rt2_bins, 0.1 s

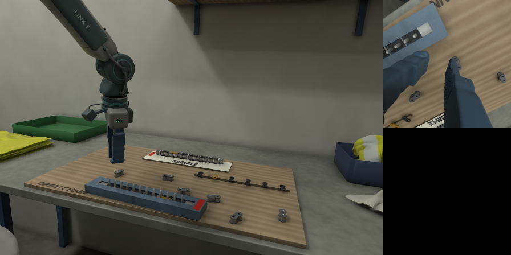R 420 -176 98, 14 9 -99, 81 56 16, 30. Base. Camera -247 -481 345, 97 13 -22, 14 -99 5

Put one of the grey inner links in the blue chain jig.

0 132 130 127 126 131 141 170 128 128 128
